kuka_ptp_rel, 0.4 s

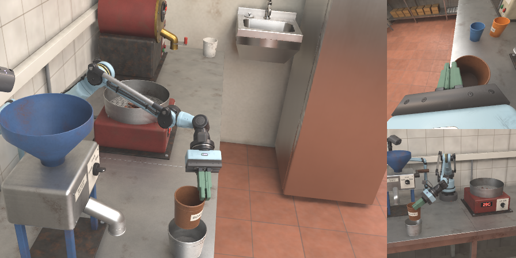R joints 17 44 109 -55 67 -108, 523 -325 195, 15 -84 -52, -98 -20 4, 4. Camera 508 -1163 890, -3 86 -51, 99 8 8

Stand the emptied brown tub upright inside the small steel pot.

PTP_REL {A1 0.37, A2 0.92, A3 0.18, A4 -0.59, A5 -0.66, A6 -0.06}
GRIP(0.0)
